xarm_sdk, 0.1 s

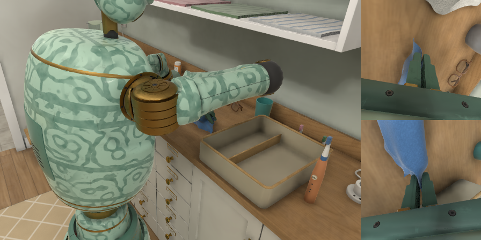R 476 -9 63, 53 -1 -85, 85 -2 53, 6. L 480 229 63, 53 -1 -85, 85 -1 53, 3. Base. Camera -200 -707 600, 52 70 -49, 81 -58 3
right.set_servo_cartesian([475.8, -9.1, 63.3, 148.0, -0.1, 88.7])
right.set_gripper_position(45)
left.set_servo_cartesian([479.8, 228.7, 63.3, 148.2, 0.1, 89.0])
left.set_gripper_position(26)
base.move(0.0, 0.0, 0.0)

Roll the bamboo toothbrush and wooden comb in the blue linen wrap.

right.set_servo_cartesian([464.6, -9.5, 56.2, 148.0, 0.0, 88.7])
right.set_gripper_position(48)
left.set_servo_cartesian([468.8, 229.1, 55.3, 148.2, 0.1, 89.0])
left.set_gripper_position(39)
base.move(0.0, -0.1, 0.0)
